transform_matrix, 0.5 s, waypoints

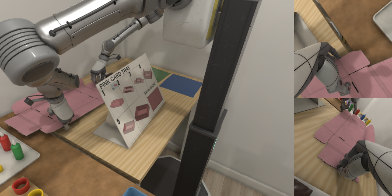R 577 -20 19, 0 0 -100, -2 100 0, 0, tips 17 44 134, 25 54 136, 6 54 135, -11 55 131. L 462 384 42, 65 -15 -75, 76 15 63, 42, tips 12 -11 131, 16 -91 132, 7 -47 80, -11 -44 71. Base. Camera -196 785 630, 40 -74 -54, -86 -51 7
right matrix: -1.000 -0.023 -0.002 0.577 -0.023 1.000 -0.001 -0.020 0.002 -0.001 -1.000 0.019; gripper: 0.000; thumb: 0.017 0.044 0.134; index: 0.025 0.054 0.136; middle: 0.006 0.054 0.135; ring: -0.011 0.055 0.131
left matrix: -0.022 0.763 0.646 0.462 0.978 0.152 -0.146 0.384 -0.209 0.628 -0.749 0.042; gripper: 0.042; thumb: 0.012 -0.011 0.131; index: 0.016 -0.091 0.132; middle: 0.007 -0.047 0.080; ring: -0.011 -0.044 0.071
base: 0.000 0.000 0.000

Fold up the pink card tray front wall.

right matrix: -1.000 -0.021 -0.001 0.578 -0.021 1.000 -0.003 -0.021 0.001 -0.003 -1.000 0.016; thumb: 0.018 0.047 0.133; index: 0.024 0.053 0.135; ring: -0.011 0.056 0.131
left matrix: -0.023 0.763 0.646 0.463 0.977 0.153 -0.146 0.363 -0.210 0.628 -0.749 0.042; thumb: 0.013 -0.011 0.130
